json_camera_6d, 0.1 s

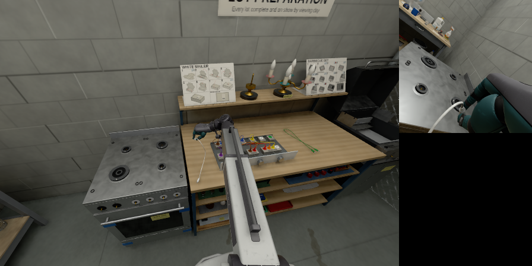R -21 36 920, -34 67 66, -92 -40 -7, 0, tips 13 43 122, 16 64 123, 6 35 73, -8 29 65, -17 31 57. Base. Camera 825, 0 -79 -61
{"arm": {"position": [-0.021, 0.036, 0.920], "rotation": [-0.218, 0.632, -0.744, -0.916, -0.396, -0.069], "gripper": 0.000, "thumb": [0.013, 0.043, 0.122], "index": [0.016, 0.064, 0.123], "middle": [0.006, 0.035, 0.073], "ring": [-0.008, 0.029, 0.065], "little": [-0.017, 0.031, 0.057]}, "base": [0.000, 0.000, 0.000]}

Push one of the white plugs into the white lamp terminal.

{"arm": {"position": [0.001, 0.034, 0.862], "rotation": [-0.335, 0.410, -0.848, -0.882, -0.452, 0.130], "gripper": 0.000, "thumb": [0.015, 0.060, 0.115], "index": [0.018, 0.049, 0.119], "middle": [0.007, 0.034, 0.071], "ring": [-0.008, 0.030, 0.064], "little": [-0.017, 0.031, 0.058]}, "base": [0.000, 0.000, 0.000]}
